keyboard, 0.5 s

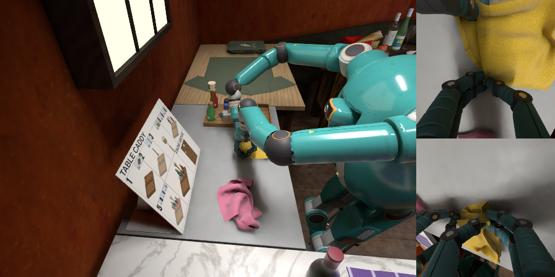R 119 685 886, 11 88 -46, 18 44 88, 0, tips 0 -6 145, 12 7 145, -12 5 146. L 129 695 782, 0 100 1, 99 0 -11, 0, tips 0 8 145, 12 -5 146, -12 -4 146. Base. Camera 711, -2 61 79, 100 4 0

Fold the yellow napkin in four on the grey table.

R> d1 r11 s1 i2 L> a2 r18 s4 thumb 0 -2 -1 middle 0 1 -1
